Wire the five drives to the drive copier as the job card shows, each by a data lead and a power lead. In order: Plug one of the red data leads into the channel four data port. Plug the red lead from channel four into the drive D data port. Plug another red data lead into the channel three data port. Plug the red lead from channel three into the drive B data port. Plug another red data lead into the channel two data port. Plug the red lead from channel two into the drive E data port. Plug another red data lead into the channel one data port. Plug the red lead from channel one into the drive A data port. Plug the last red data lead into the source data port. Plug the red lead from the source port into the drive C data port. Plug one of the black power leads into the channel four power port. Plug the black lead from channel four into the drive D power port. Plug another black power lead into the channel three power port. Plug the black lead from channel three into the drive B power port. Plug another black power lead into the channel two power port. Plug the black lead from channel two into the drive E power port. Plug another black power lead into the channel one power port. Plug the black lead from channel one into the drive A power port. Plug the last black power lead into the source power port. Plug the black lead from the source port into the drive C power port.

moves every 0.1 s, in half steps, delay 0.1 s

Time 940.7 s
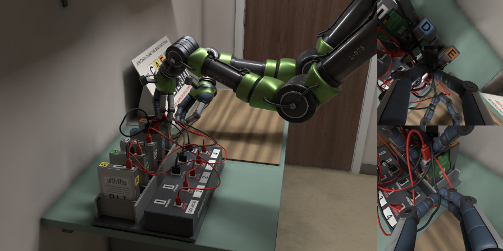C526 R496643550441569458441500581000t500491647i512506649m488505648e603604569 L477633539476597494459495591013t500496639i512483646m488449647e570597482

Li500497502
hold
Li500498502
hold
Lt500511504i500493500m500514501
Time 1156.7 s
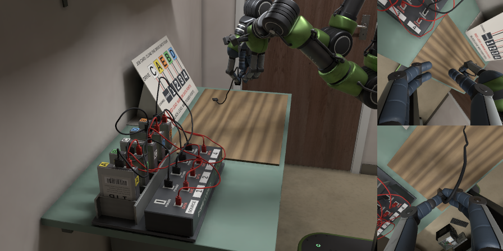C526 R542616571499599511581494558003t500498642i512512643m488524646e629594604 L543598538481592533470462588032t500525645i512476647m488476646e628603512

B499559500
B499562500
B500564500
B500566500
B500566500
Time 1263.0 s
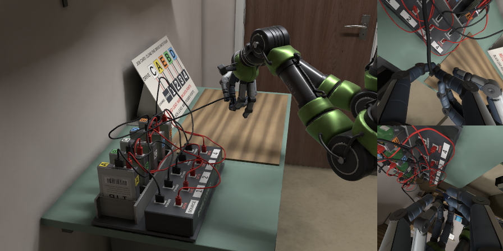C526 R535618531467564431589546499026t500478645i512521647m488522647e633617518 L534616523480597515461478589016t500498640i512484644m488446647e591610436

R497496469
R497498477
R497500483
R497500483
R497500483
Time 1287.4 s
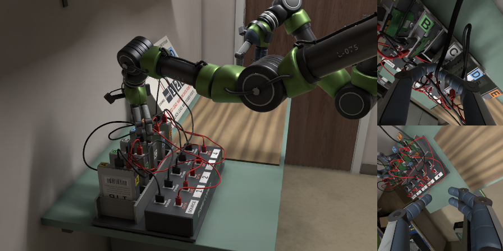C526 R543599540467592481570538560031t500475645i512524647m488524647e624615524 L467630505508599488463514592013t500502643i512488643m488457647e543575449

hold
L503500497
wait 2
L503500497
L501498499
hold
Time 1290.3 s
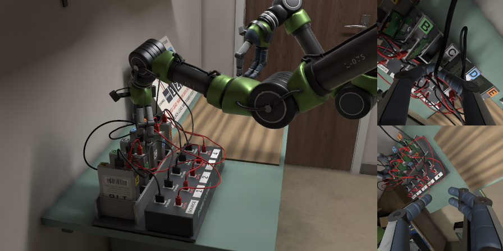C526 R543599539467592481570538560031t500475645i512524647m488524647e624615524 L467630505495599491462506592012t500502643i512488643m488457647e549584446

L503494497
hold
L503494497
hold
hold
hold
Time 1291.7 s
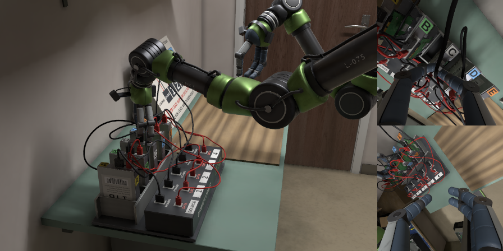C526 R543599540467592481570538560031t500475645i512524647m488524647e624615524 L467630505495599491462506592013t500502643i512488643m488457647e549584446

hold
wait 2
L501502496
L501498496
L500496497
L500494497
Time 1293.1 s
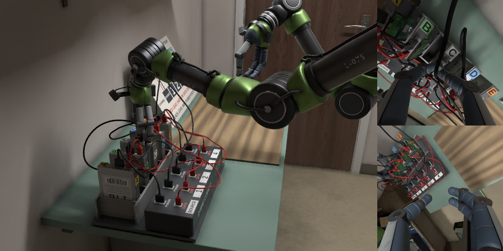C526 R543599540467592481570538560031t500475645i512524647m488524647e624615524 L467629504495599491462506592013t500502643i512488643m488457647e549584446

hold
L503502497
L503502497
L503504497
hold
L503506497
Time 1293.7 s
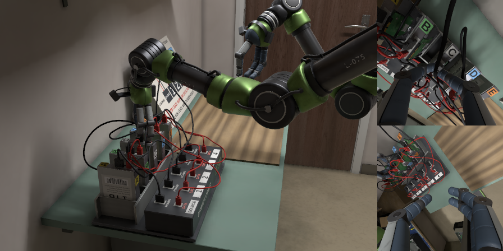C526 R543599540467592481570538560031t500475645i512524647m488524647e624615524 L467630505495600491462506592013t500502643i512488643m488457647e549584446

hold
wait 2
L503506497
L503506497501500501500
hold
L503508497
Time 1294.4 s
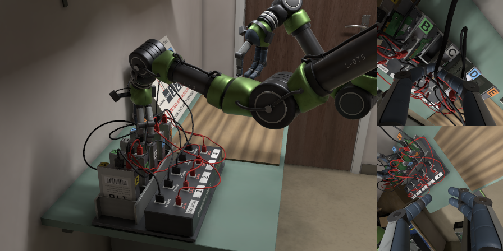C526 R543599540467592481570538560031t500475645i512524647m488524647e624615524 L467630505494599492462506592012t500502643i512488643m488457647e549584446

L503510497501500501500
L504512499
L504514499
L503516497500500500500
L503516497
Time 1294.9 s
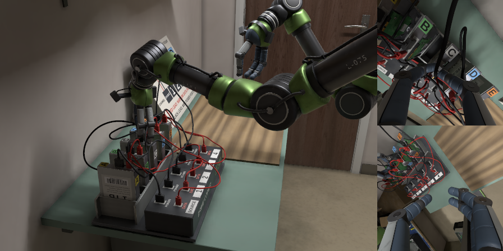C526 R544599539466592481570538560031t500475645i512524647m488524647e623615524 L467631505493599492462504592012t500501642i512488643m488457647e550585446

hold
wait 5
L504516496
L504518496
L506520497
R499500499 L506522497500500497500
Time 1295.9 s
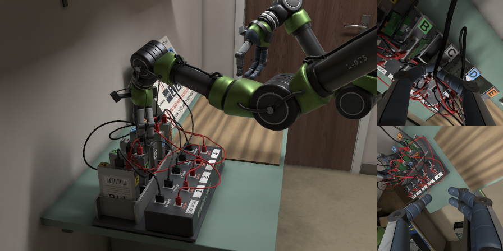C526 R544599539466592481570538560031t500475645i512524647m488524647e623615524 L467631505493599492462504592012t500501642i512487643m488457647e550584446

L507524496
L504526496
hold
hold
hold
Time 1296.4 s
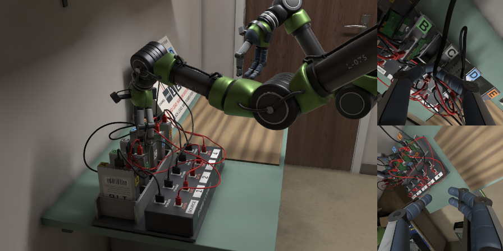C526 R543599539466592481570538560031t500475645i512524647m488524647e623615524 L467631505493599492462504592011t500500641i512486643m488457647e549584446

L508524494499500496500
L508524494498500493500
L508526494498500490500
L508526494497500489500
hold
L507520493498500493500
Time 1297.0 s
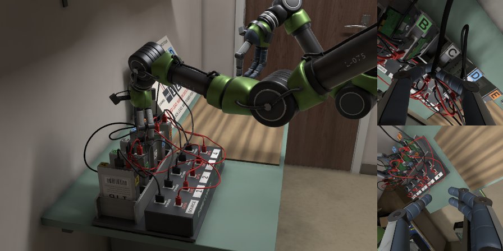C526 R543599540466592481570538560031t500475645i512524647m488524647e623615524 L467632505496600491462507592011t500500641i512486643m488457647e548583447

hold
hold
hold
L506512494
L506504494
L504496496
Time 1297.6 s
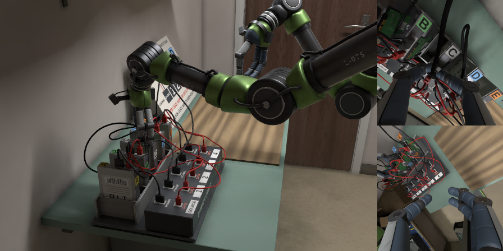C526 R543599540466592481570538560031t500475645i512524647m488524647e623615524 L467632505498600491462508592011t500500641i512487643m488457647e548582447

L504490496
R503498497 L504490496
hold
hold
hold
hold
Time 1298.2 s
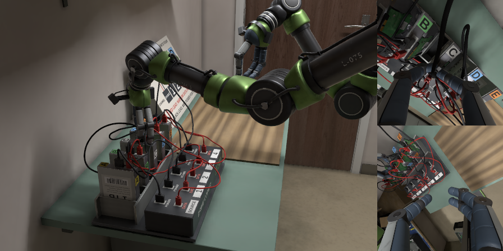C526 R543599540467592481570538560031t500475645i512524647m488524647e624615524 L467632505499600491462508592012t500501642i512487644m488457647e548582447

hold
L504492499
hold
R506498494
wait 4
L503494497t500515502i500484503m500516500
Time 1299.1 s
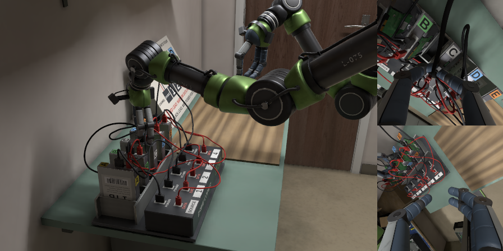C526 R543599539467592481570538560031t500475645i512524647m488524647e624615524 L467632505499600491462508592012t500501642i512487644m488457647e548582447

L501496499t500542502i500471503m500507500
L501498499t500556499i500459501m500497500
Lt500548496i500475500
Li500493500
L501498499i500503500
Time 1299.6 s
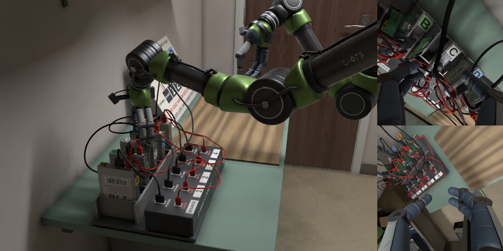C526 R544599539467592481570538560031t500475645i512524647m488524647e624615524 L467631505499600491462508592084t500557642i512452646m488459647e547582447

L501486499t500502500i500504500
L503474497t500496502
L503464497t500492503m500499500
L503460497t500490503
L501452499t500489503
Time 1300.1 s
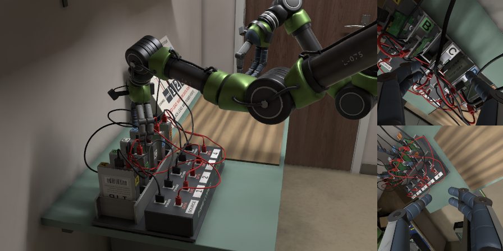C526 R544599539467592481570538560031t500475645i512524647m488524647e624615524 L467628505499600491462508592083t500557643i512456646m488458647e547581447

L501448499t500490502
L501458499t500493501
hold
Lt500498500
hold
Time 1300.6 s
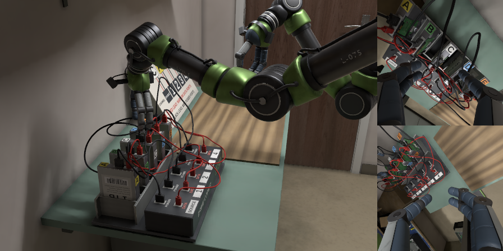C526 R544599539467592481570538560031t500475645i512524647m488524647e624615524 L467620505499600491462508592071t500545645i512456646m488457647e546580448

hold
hold
L503472497
L503444497
L504422496
L506418494
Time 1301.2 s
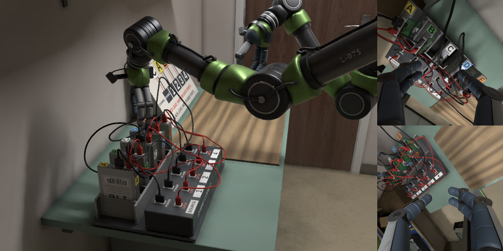C526 R543599539467592481570538560031t500475645i512524647m488524647e624615524 L467615505499600491462508592071t500544645i512456646m488457647e546579448

L517428488501500504500
L529442481503500508500
L541458475503500511500
R503498497 L546464472503500514500
L552474470503500514500
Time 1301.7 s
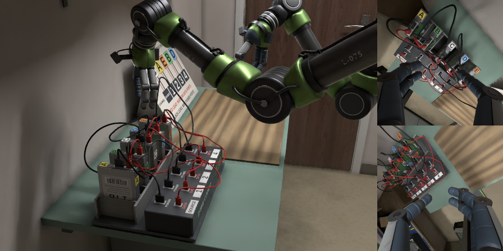C526 R544599539467592481570538560031t500475645i512524647m488524647e624615524 L472602502493599492462504592071t500544645i512456646m488457647e549583447

L559484468503500514500
L562492465503500514500
L562494465503500514500
L545496474
L528498485
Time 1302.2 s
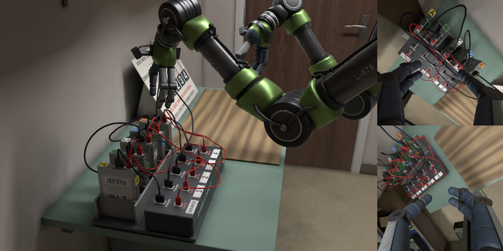C526 R544599539467592481570538560031t500475645i512524647m488524647e624615524 L483600496483598495462498592071t500544645i512456646m488457647e557593443

hold
hold
L501498499
hold
hold
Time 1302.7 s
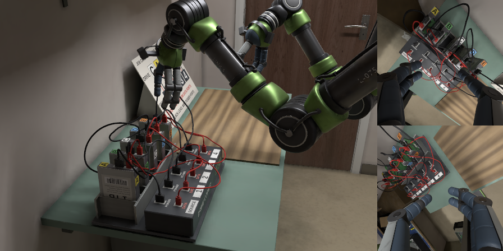C526 R543599539467592481570538560031t500475645i512524647m488524647e624615524 L485600495482598495462498592071t500544645i512456646m488457647e560595441

L515498464508502494500
L529500430520504488500
L541502398527506484500
L549500381528508485500
L553498376528508488500
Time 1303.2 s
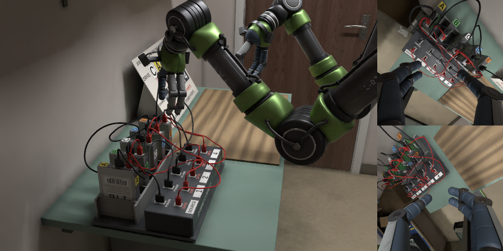C526 R544599539467592481570538560031t500475645i512524647m488524647e624615524 L489600485488599505464491593071t500544645i512456646m488457647e561599435

L558498375527508493500
L558498378525508497500
L559498379523506500500
L561496378520504503500
L562496379517502505500
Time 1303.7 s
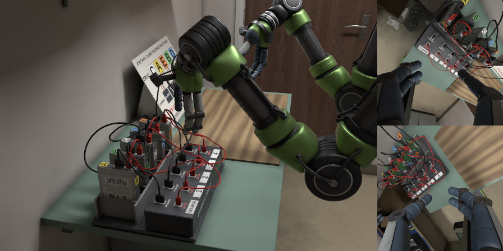C526 R544599539467592481570538560031t500475645i512524647m488524647e624615524 L501600458492597525468474591071t500544645i512456646m488457647e573609415

L563496380516500510500
L562496385513498513500
L559496396509496514500
L553496412504496513500
L535496442
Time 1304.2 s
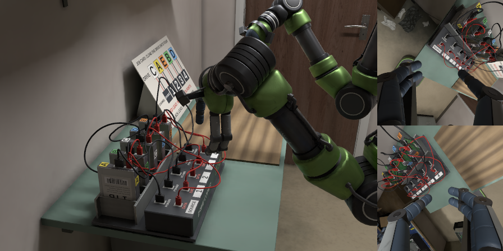C526 R544599539467592481570538560031t500475645i512524647m488524647e624615524 L512599438484593533470464588071t500544645i512456646m488457647e586614407

L519498469501498504500
hold
hold
hold
hold
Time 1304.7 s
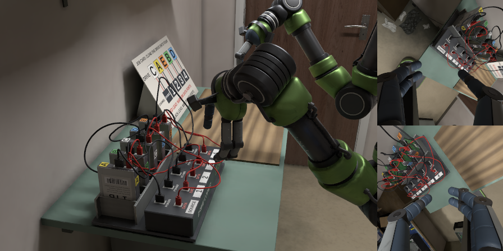C526 R543599539467592481570538560031t500475645i512524647m488524647e624615524 L515599432481592534470462587071t500544645i512456646m488457647e591615405

hold
hold
R503498503
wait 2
R503500500
hold
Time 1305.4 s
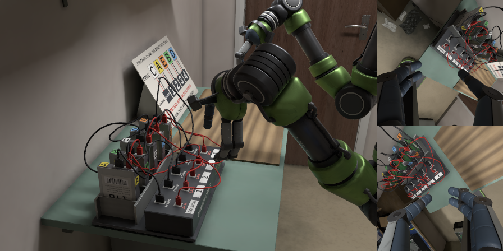C526 R544599539467592481570538560031t500475645i512524647m488524647e624615524 L515599432481592534470462587071t500544645i512456646m488457647e591615405

hold
hold
hold
hold
hold
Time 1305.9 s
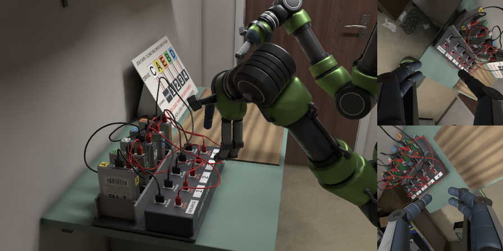C526 R544599539467592481570538560031t500475645i512524647m488524647e624615524 L515599432481592534470462587071t500544645i512456646m488457647e591615405

hold
hold
hold
hold
hold
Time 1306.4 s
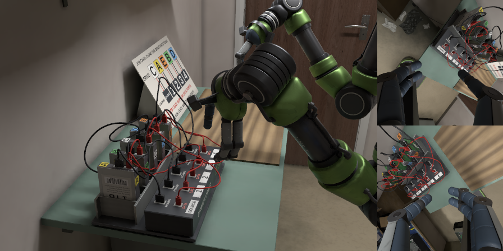C526 R544599539467592481570538560031t500475645i512524647m488524647e624615524 L515599432481592534470462587071t500544645i512456646m488457647e591615405

done
